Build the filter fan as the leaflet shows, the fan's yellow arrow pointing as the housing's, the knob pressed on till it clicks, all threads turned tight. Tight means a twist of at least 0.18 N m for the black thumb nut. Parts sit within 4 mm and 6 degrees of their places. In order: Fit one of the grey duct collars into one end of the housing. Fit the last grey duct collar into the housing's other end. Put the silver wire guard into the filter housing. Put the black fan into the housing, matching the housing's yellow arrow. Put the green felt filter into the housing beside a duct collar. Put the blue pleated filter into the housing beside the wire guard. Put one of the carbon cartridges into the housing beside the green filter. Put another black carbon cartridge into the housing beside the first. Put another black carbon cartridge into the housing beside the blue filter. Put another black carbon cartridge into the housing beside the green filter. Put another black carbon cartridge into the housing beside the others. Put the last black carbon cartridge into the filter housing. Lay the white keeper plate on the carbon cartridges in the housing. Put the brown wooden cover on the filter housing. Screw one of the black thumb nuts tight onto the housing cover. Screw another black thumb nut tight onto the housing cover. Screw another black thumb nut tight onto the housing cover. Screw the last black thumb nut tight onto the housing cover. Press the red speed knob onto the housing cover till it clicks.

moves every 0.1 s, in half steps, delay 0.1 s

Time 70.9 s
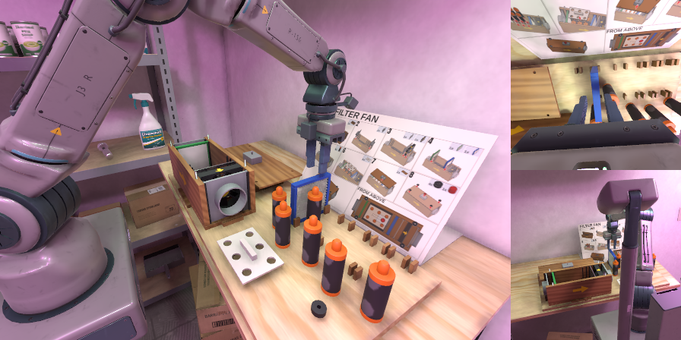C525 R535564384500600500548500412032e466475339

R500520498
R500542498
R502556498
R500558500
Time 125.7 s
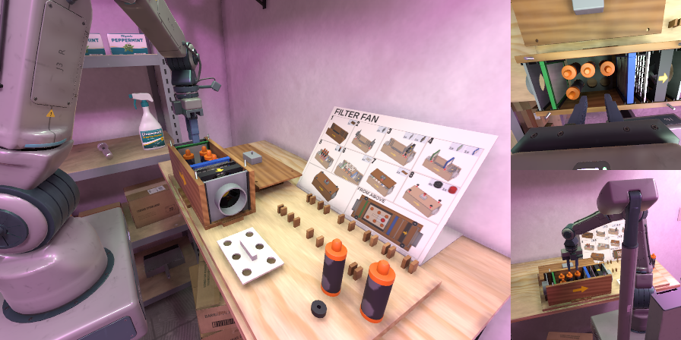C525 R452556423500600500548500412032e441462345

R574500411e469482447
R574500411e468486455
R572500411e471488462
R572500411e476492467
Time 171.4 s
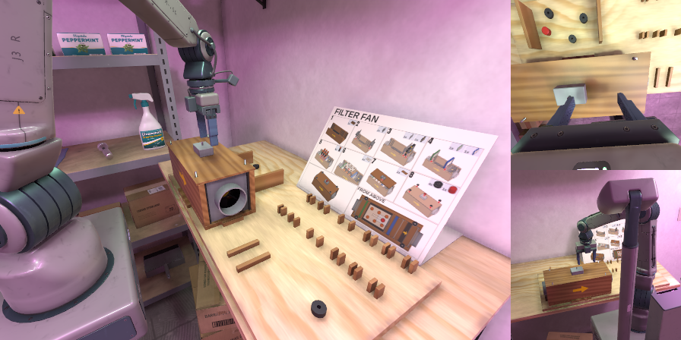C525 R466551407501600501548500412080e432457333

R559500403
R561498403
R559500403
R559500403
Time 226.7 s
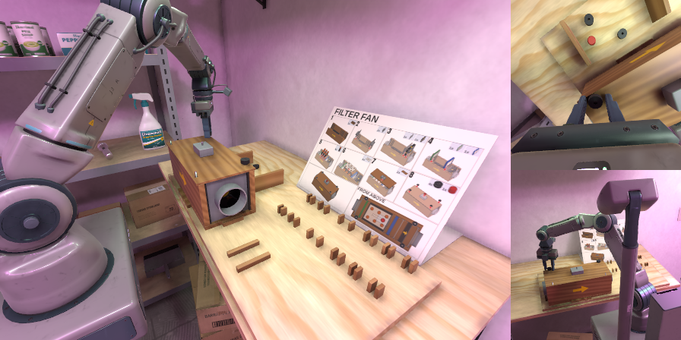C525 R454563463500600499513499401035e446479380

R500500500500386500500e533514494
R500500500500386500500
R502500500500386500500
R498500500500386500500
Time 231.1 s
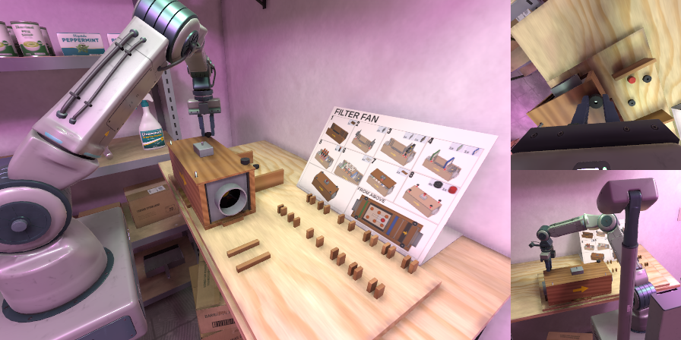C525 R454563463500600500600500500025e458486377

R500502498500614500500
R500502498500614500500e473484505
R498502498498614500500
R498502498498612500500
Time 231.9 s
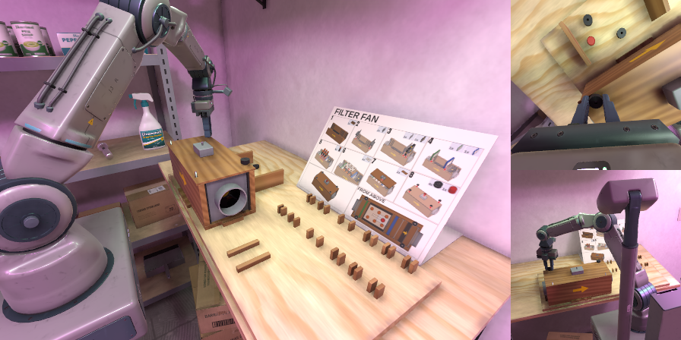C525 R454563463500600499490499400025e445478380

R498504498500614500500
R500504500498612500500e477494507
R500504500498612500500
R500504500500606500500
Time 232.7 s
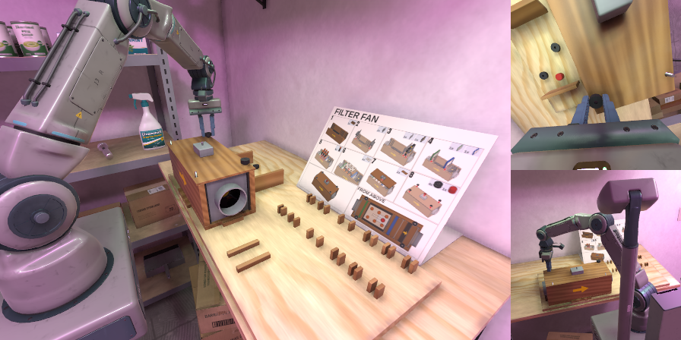C525 R454563463500600499403500477025e436476382

R500504500500498500511
hold
hold
hold
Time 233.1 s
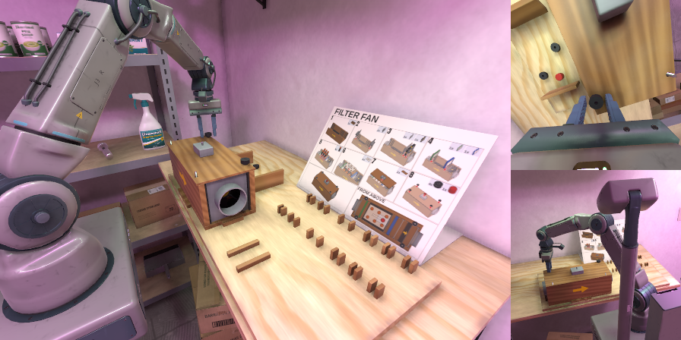C525 R454564463500600499403500477036e436476382

R498498500500492500500
R500500500500454500500
R500500500500412500500
R500500500500390500500e531508492
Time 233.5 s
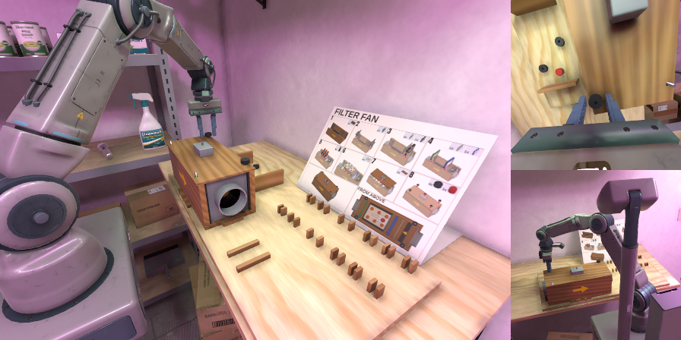C525 R454563463500600499410500456036e437476382

R500498500500386500500
R500500500500386500500
R500500500500386502500
R500500500500386502500
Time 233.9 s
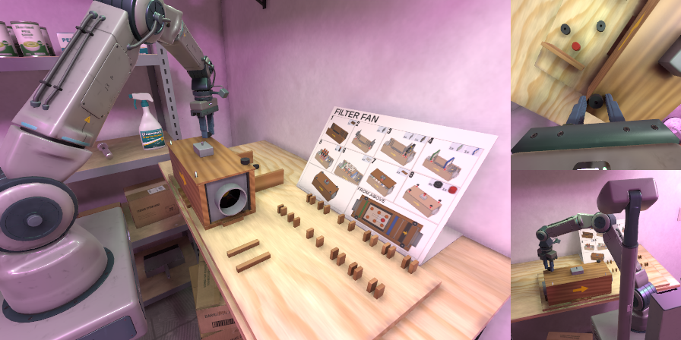C525 R454563463501600499472499404036e442477381

R500498500500388500500e533514492
R500498500500388500500
R500500500500386502500
R500500500500386502500
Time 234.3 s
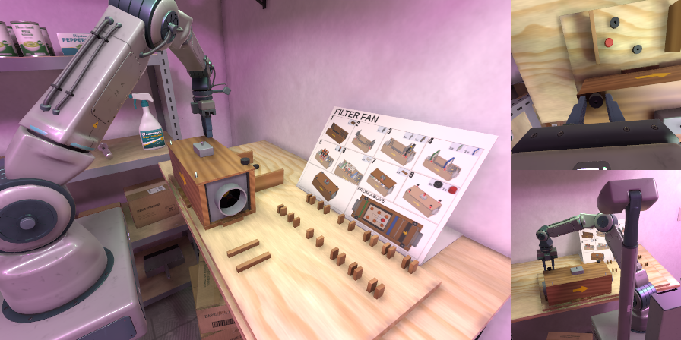C525 R454563463500600499552499415036e449480379

R500500500500386500500
R500500498500388500500e533520494
R500500500500388500500
R500500500500386500500
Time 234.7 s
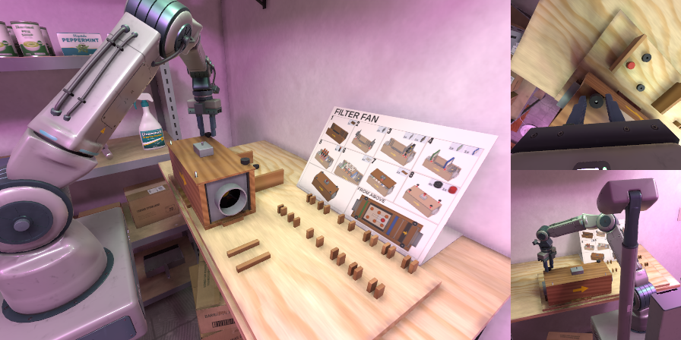C525 R454563463500600499598500481036e455484378

R498500500500386500500e531524496
R500500498500386500500
R502500498500386502500
R500500500500386502500e530528500
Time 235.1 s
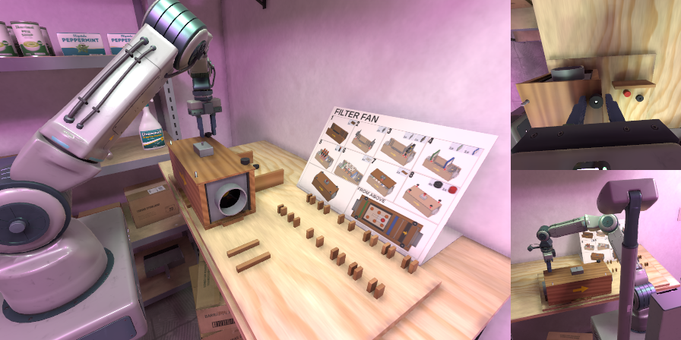C525 R454563463501600499580500560036e462489377

R500500502500388500500
R502500500500388500500
R500500500500386500500e524530499
R500500498502386500500
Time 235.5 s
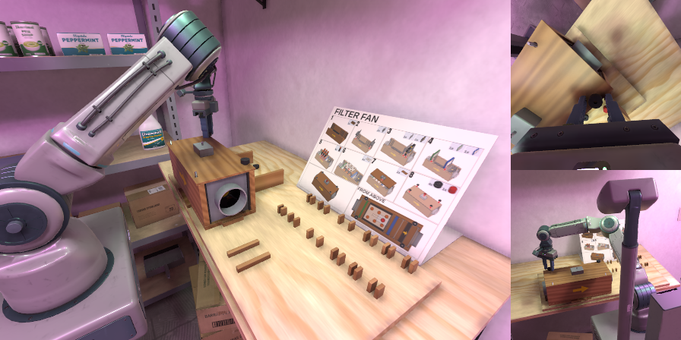C525 R454563463500600499510501599036e467494377

R500500498500388500500e524532501
R500498500500388500500
R500500502500386500500
R500500500500386500500e518530504
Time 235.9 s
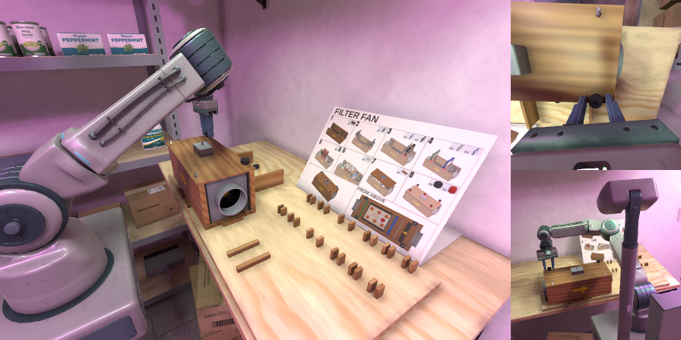C525 R454563463500600499434501575036e472501378

R500500498500394500500
R500500498500432500500
hold
hold
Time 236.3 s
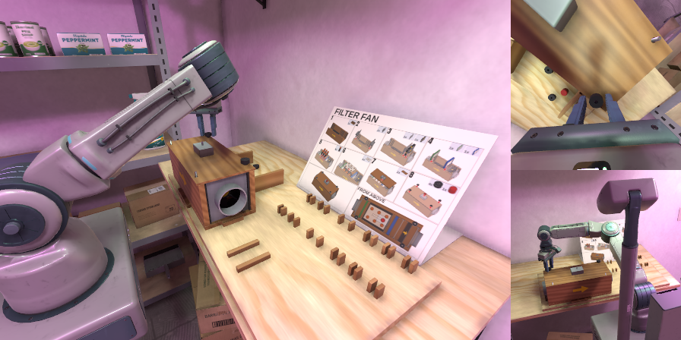C525 R454563463501600499403501523036e475505378

hold
R500500500500500500465
hold
hold
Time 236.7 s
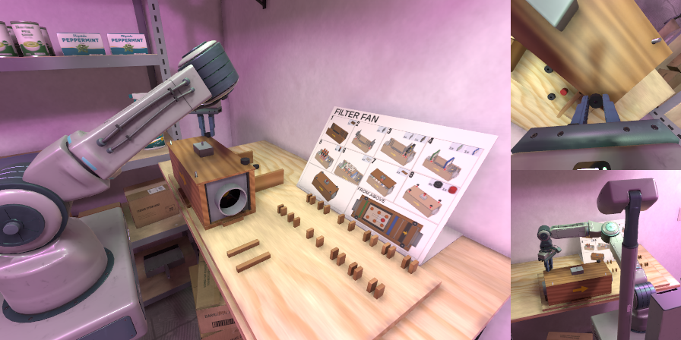C525 R454563463501600499403501523025e475506378

hold
R500500500500508500500
R500500500500546500500e496494499
R500500500500588500500
R500500500500608500500
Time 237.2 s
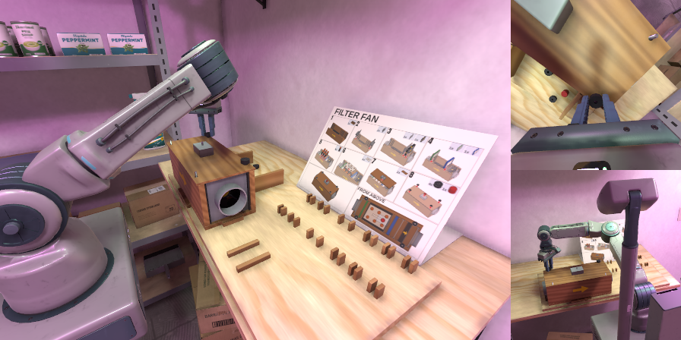C525 R454563463501600499407501536025e475505378

R500500500500612500500e482472496
R500500500500614500500
R500500500500614500500
R500502500500614500500e480472497
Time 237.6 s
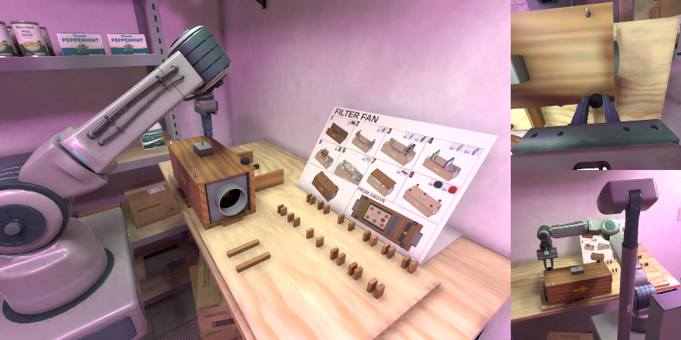C525 R454563463500600499461501592025e471499377

R500502500500614500500
R500502500500614500500
R500502500500614498500e476474501
R500502500500614498500
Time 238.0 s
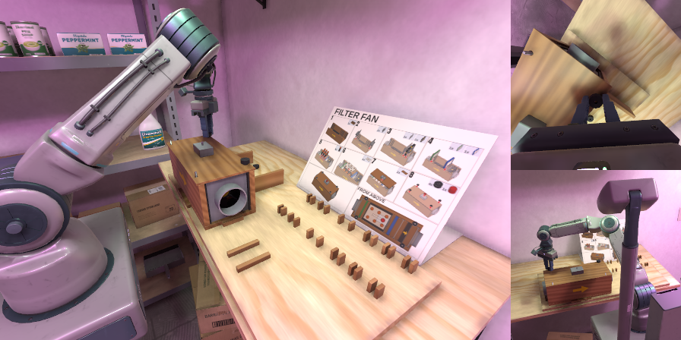C525 R454563463500600499542501591025e466492377

R500502500500614500500
R500502500500614500500
R500502500498612500500e473480505
R500502500498612500500
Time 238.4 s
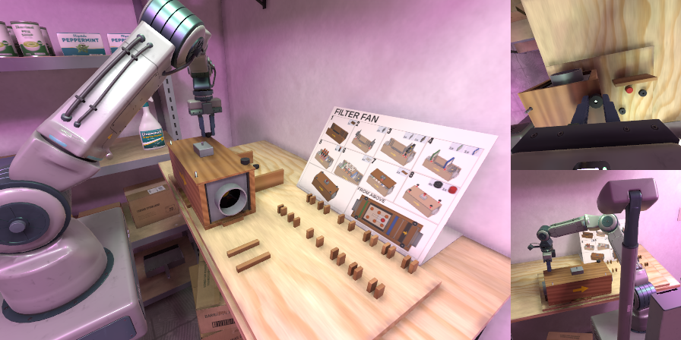C525 R454563463500600500596500530025e460487377

R500502500500614500500
R500502500500614498500e469482504
R500502500498614498500
R498504500498614500500
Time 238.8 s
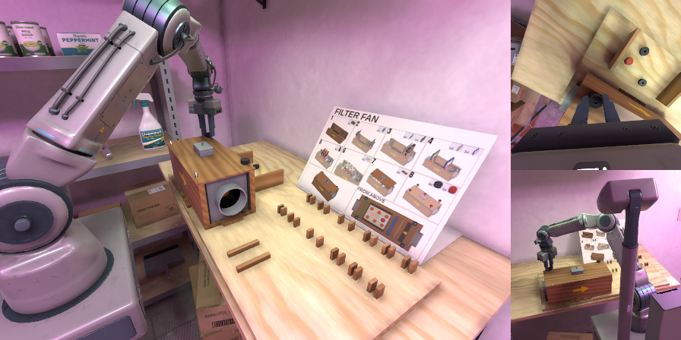C525 R454563463500600499586500450025e454483378

R498504500500612500500
R498504500500612500500e473486507
R500504500498614500500
R500504500498614500500
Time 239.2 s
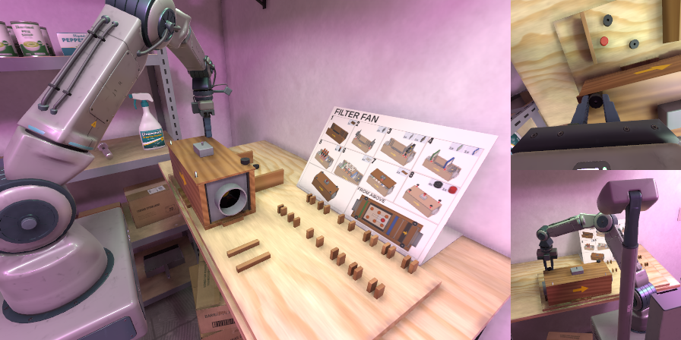C525 R454563463500600500522500402025e447479379

R500504500498614498500
R500504500498612498500e475492507
R500504500500612500500
R500504500500614500500
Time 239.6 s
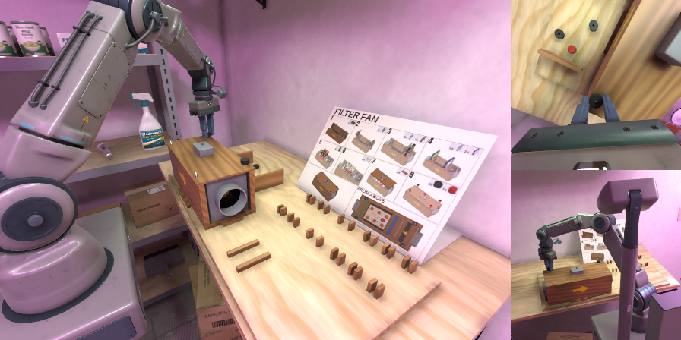C525 R454563463500600499442500418025e441477381

R500504500500606500500
R500504500498568500500
hold
hold
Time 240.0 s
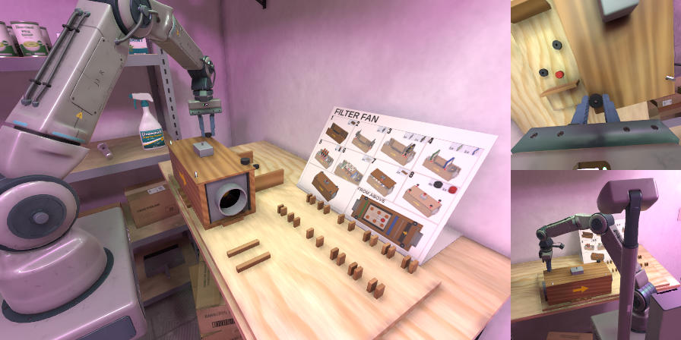C525 R454563463500600499403500475025e436476382

hold
R500504500500498500510
hold
hold
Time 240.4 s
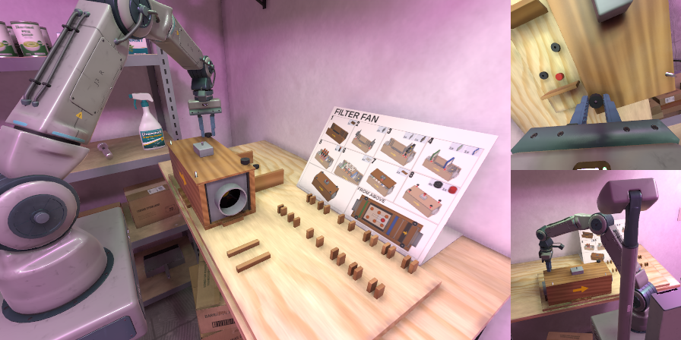C525 R454563463500600499403500477035e436476382

hold
R498500500500476500500
R500500500500432500500
R500500500500398500500e529508492
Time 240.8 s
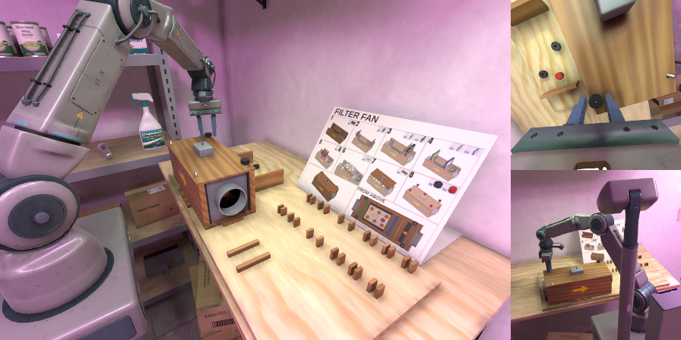C525 R454564463500600499405500470035e436476382

R502500500500388500500
R502500500500386500500
R498498500500386500500
R498498500500386502500
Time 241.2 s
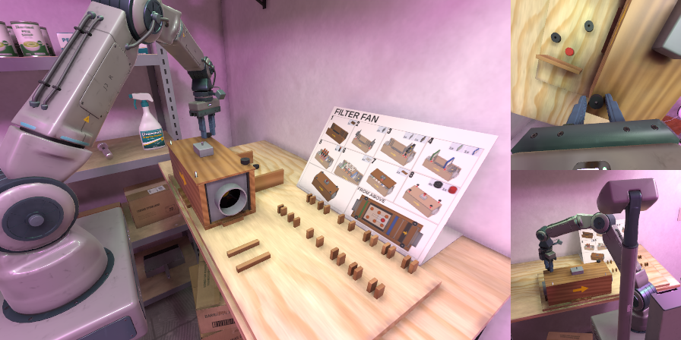C525 R454564463501600499453500412035e442477381

R500500500500386502500e535514493
R502500500500386500500
R502500498500388500500
R498500500500388500500
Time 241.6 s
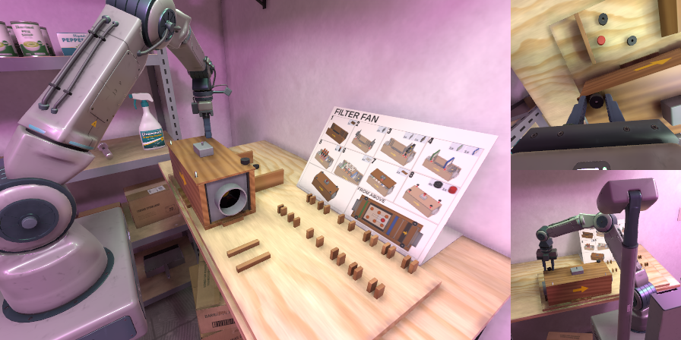C525 R454564463500600499534499406035e448480379

R500500500500386500500e535520495
R500500500500386500500
R502500498500386500500
R500500500500386500500
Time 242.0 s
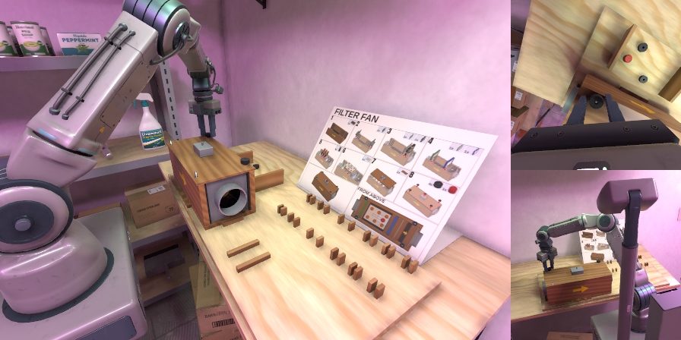C525 R454564463500600499592499461035e455483378

R498500500500388500500e533526498
R500500500500388502500
R500500498500386502500
R500500500500386500500
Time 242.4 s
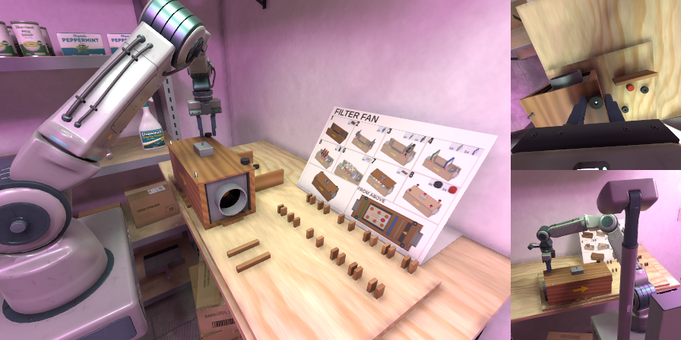C525 R454564463500600499591500542035e461488377

R500500500500386498500e528528502
R500500500500388500500
R500500500500388500500
R500500500500386500500e524530501
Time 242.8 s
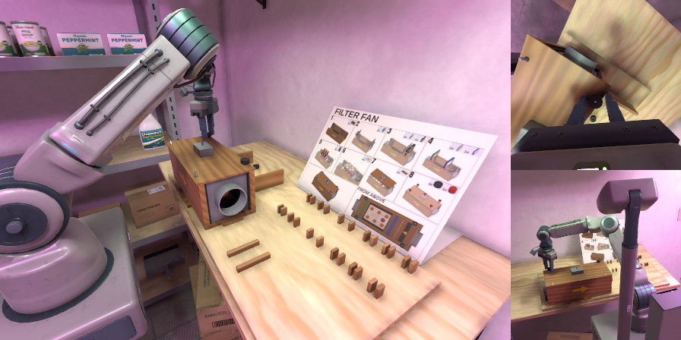C525 R454564463500600499531501595035e467494377

R500500500500386500500
R502500498500386500500
R500500498500386500500e520532503
R498500500500388500500
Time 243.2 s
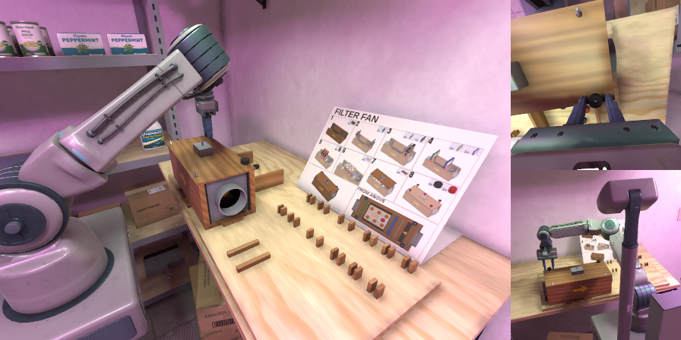C525 R454564463500600499450501587035e472500378

R500500500500388502500
R500498500500412500500e514524504
R500500500500454500500
hold
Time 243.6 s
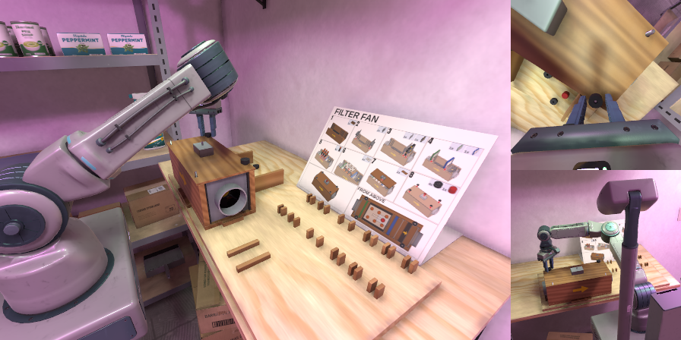C525 R454564463500600499404501528035e475506378

R500500500
hold
R500498500500502500465
R500500500
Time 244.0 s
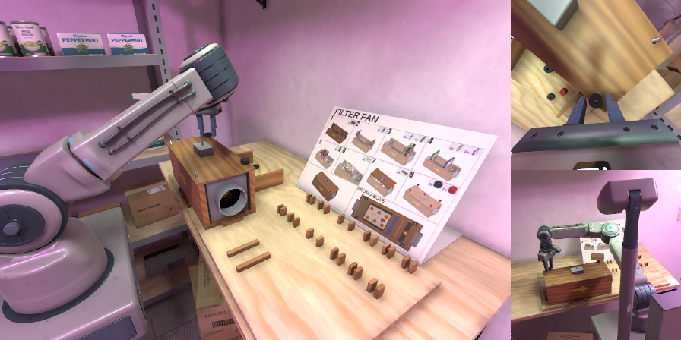C525 R454564463500600499403501523035e476507379

hold
hold
R500500500500524500500
R500500500500568500500
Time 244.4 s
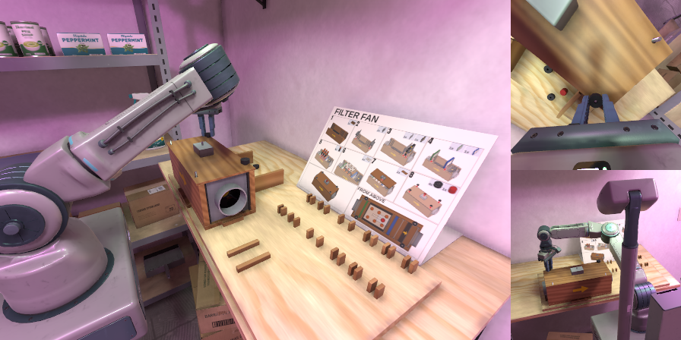C525 R454564463500600499403500525024e475507379

R500500500500600500500e486474496
R500502500500612500500
R500502500500614498500e482472498
R498502500500614498500
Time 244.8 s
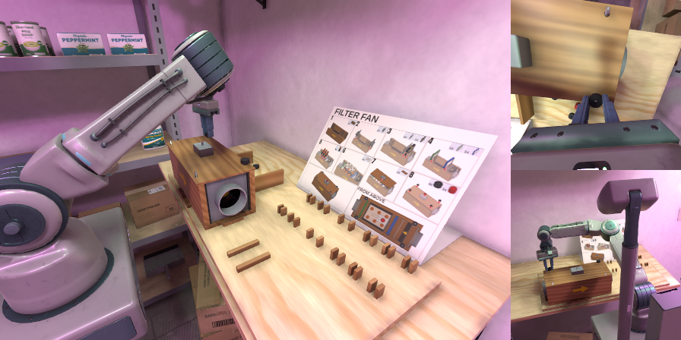C525 R454564463500600499443501582024e473502378

R498502500500614500500
R498502500500614500500e478472499
R498502500498614500500
R498502502498612500500
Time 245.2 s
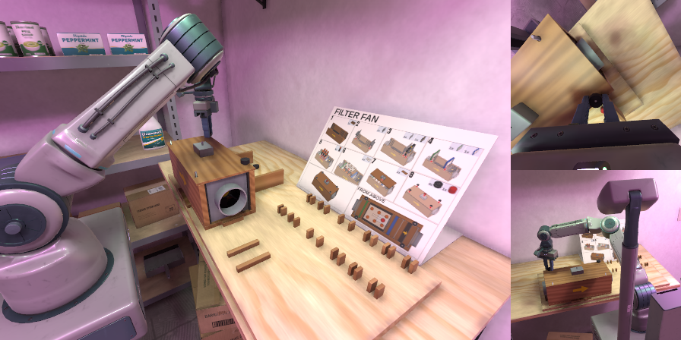C525 R454564463500600500523500597024e468495377

R498502502498612500500e473474503
R500502502498614500500
R500502502498614500500
R500502502498614500500e473480505
